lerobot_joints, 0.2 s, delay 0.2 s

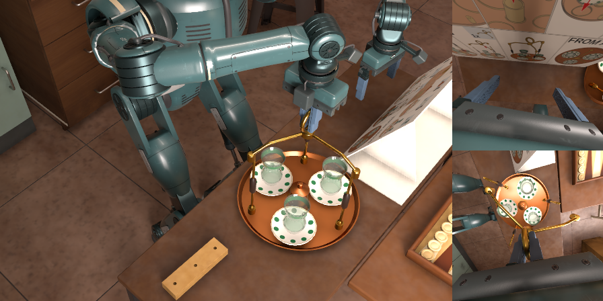R joints 119 20 -100 83 -64 94 -36, 471 -62 316, 0 -1 -100, 99 14 0, 9. L joints 83 71 -85 121 -93 90 49, 378 302 131, -1 1 -100, 0 -100 -1, 110. Torso joints 329. Base. Camera 937 -657 1119, -49 41 -77, 64 76 -1
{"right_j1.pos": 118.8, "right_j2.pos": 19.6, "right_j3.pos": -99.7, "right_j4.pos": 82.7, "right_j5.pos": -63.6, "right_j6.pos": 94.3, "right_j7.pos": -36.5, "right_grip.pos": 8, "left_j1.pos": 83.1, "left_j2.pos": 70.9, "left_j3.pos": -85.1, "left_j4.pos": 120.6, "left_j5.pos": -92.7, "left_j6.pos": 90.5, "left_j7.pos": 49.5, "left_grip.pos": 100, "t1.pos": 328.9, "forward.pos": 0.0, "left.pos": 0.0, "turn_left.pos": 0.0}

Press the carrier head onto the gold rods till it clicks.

{"right_j1.pos": 120.1, "right_j2.pos": 16.1, "right_j3.pos": -99.4, "right_j4.pos": 85.3, "right_j5.pos": -61.5, "right_j6.pos": 92.4, "right_j7.pos": -30.9, "right_grip.pos": 0, "left_j1.pos": 83.3, "left_j2.pos": 70.9, "left_j3.pos": -85.0, "left_j4.pos": 120.6, "left_j5.pos": -92.6, "left_j6.pos": 90.6, "left_j7.pos": 49.5, "left_grip.pos": 100, "t1.pos": 327.7, "forward.pos": 0.0, "left.pos": 0.0, "turn_left.pos": 0.0}
